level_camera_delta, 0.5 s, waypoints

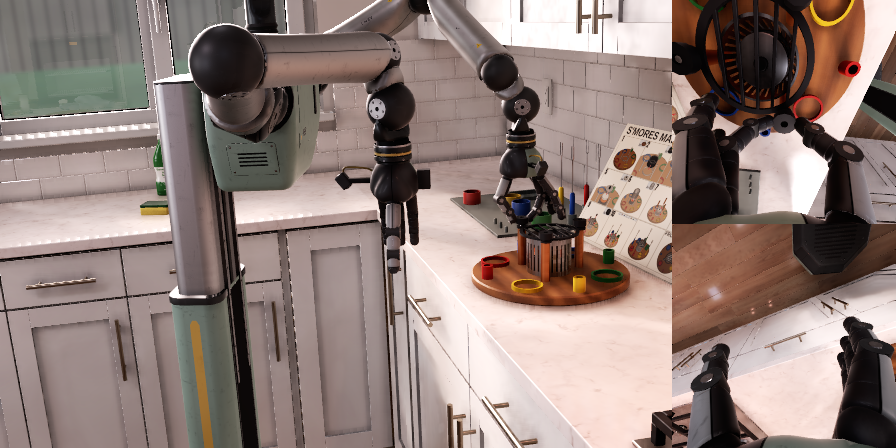R 75 381 1256, 0 100 0, 15 0 99, 126, tips 0 -75 145, 23 74 147, 0 74 147, -23 74 147. L 365 442 1647, 0 100 0, -98 0 -20, 22, tips 0 21 144, 23 -79 145, 0 -18 146, -23 -79 144. Base. Camera 573, -2 26 97, 100 7 0

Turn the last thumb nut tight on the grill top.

R501500501500500500500t500500500i500500500m500500500r500500500 L500500500500429500503t500501500i500501500m500499500r500498500 B500500500
